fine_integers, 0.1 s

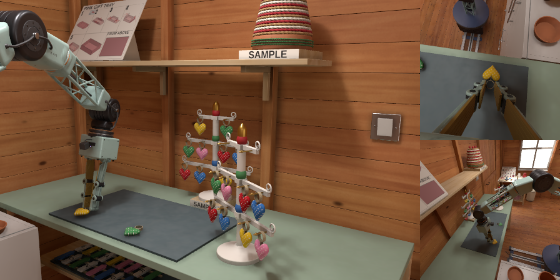R 903 371 48, -23 0 -97, -1 100 0, 26. Base. Camera 81 -736 510, 80 57 -17, 58 -81 1
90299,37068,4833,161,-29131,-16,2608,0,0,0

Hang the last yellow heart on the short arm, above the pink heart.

90313,36108,7316,63,-29293,-257,1139,2,4,1
